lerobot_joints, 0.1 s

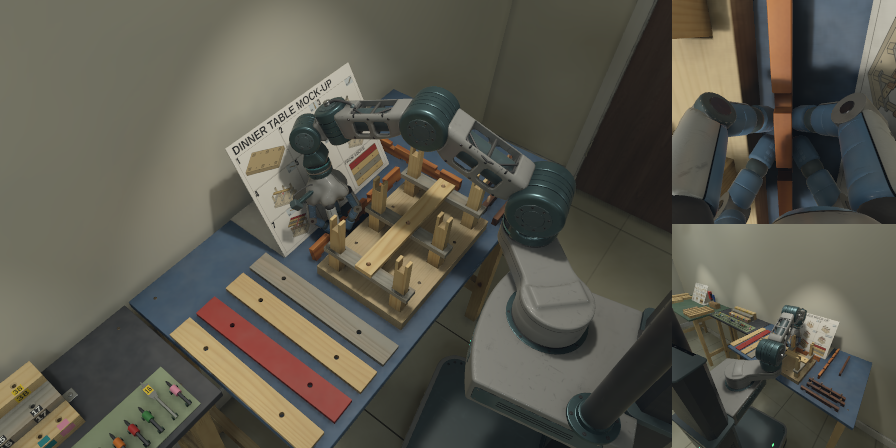R joints 56 -56 58 63 -22 78 78, 564 -83 848, -35 7 -94, 50 -83 -25, 20, tips 0 -19 155, 19 0 155, 0 20 156, -18 0 155. Torso joints 587. Base. Camera 162 686 1881, 30 -57 -76, -88 -47 0
{"j1.pos": 55.6, "j2.pos": -56.4, "j3.pos": 58.1, "j4.pos": 63.1, "j5.pos": -22.1, "j6.pos": 78.2, "j7.pos": 78.4, "grip.pos": 13, "thumb_x.pos": 0.0, "thumb_y.pos": -19.3, "thumb_z.pos": 154.9, "index_x.pos": 19.4, "index_y.pos": 0.0, "index_z.pos": 155.5, "middle_x.pos": 0.0, "middle_y.pos": 20.2, "middle_z.pos": 155.7, "ring_x.pos": -18.3, "ring_y.pos": 0.0, "ring_z.pos": 155.2, "t1.pos": 587.5, "forward.pos": 0.0, "left.pos": 0.0, "turn_left.pos": 0.0}

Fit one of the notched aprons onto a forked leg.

{"j1.pos": 55.2, "j2.pos": -55.8, "j3.pos": 57.2, "j4.pos": 63.5, "j5.pos": -22.6, "j6.pos": 78.7, "j7.pos": 78.9, "grip.pos": 4, "thumb_x.pos": 0.0, "thumb_y.pos": -9.7, "thumb_z.pos": 150.4, "index_x.pos": 1.6, "index_y.pos": 0.0, "index_z.pos": 145.9, "middle_x.pos": 0.0, "middle_y.pos": 0.9, "middle_z.pos": 144.8, "ring_x.pos": -0.6, "ring_y.pos": 0.0, "ring_z.pos": 145.7, "t1.pos": 587.5, "forward.pos": 0.0, "left.pos": 0.0, "turn_left.pos": 0.0}
